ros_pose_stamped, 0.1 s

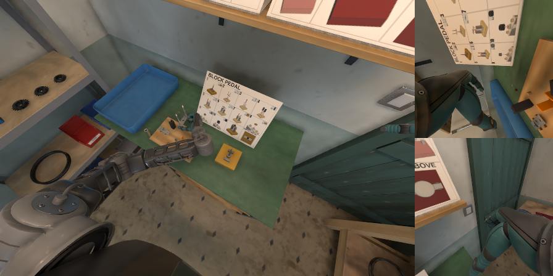R 539 -258 542, 49 29 -82, 50 -87 0, 96, tips 15 -12 123, 21 106 124, 4 106 125, -13 107 122. L 495 331 174, -4 91 -40, -100 -4 -1, 51, tips 15 -2 125, 15 -90 126, 7 -45 63, -10 -43 55. Base. Head 31 64. Camera 213 31 775, 38 22 -90, 51 -86 0
right_pose: {position: {x: 0.5394, y: -0.2584, z: 0.5422}, orientation: {x: -0.922, y: -0.247, z: -0.289, w: 0.078}}
right_gripper: {position: 0.0960}
right_thumb: {thumb_x: 0.0150, thumb_y: -0.0120, thumb_z: 0.1231}
right_index: {index_x: 0.0211, index_y: 0.1057, index_z: 0.1242}
right_middle: {middle_x: 0.0039, middle_y: 0.1063, middle_z: 0.1253}
right_ring: {ring_x: -0.0125, ring_y: 0.1067, ring_z: 0.1216}
left_pose: {position: {x: 0.4949, y: 0.3305, z: 0.1736}, orientation: {x: -0.606, y: 0.578, z: 0.393, w: 0.380}}
left_gripper: {position: 0.0507}
left_thumb: {thumb_x: 0.0153, thumb_y: -0.0018, thumb_z: 0.1248}
left_index: {index_x: 0.0154, index_y: -0.0901, index_z: 0.1256}
left_middle: {middle_x: 0.0067, middle_y: -0.0450, middle_z: 0.0626}
left_ring: {ring_x: -0.0099, ring_y: -0.0434, ring_z: 0.0555}
base: {forward: 0.0000, left: 0.0000, turn_left: 0.000}
head: {pan: 0.533, tilt: 1.115}

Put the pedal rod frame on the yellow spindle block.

right_pose: {position: {x: 0.5394, y: -0.2582, z: 0.5420}, orientation: {x: -0.922, y: -0.247, z: -0.289, w: 0.079}}
left_pose: {position: {x: 0.4930, y: 0.3110, z: 0.1785}, orientation: {x: -0.584, y: 0.563, z: 0.421, w: 0.406}}
left_gripper: {position: 0.0358}
left_thumb: {thumb_x: 0.0172, thumb_y: -0.0393, thumb_z: 0.1207}
left_index: {index_x: 0.0179, index_y: -0.0542, index_z: 0.1205}
left_ring: {ring_x: -0.0099, ring_y: -0.0435, ring_z: 0.0555}
